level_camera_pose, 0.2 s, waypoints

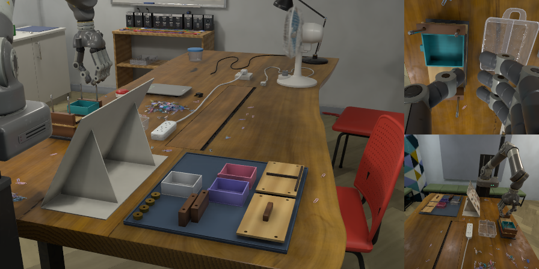R -402 404 1677, 6 100 -1, 94 -6 -33, 18, tips 0 -22 176, 30 19 178, 0 19 178, -30 19 178. Base. Camera 609, 0 35 94, 100 0 0
R399601669506600499594494467018t500500500i500500500m500500500r500500500 B500500500

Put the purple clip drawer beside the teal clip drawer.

R407594661506600498594494467018
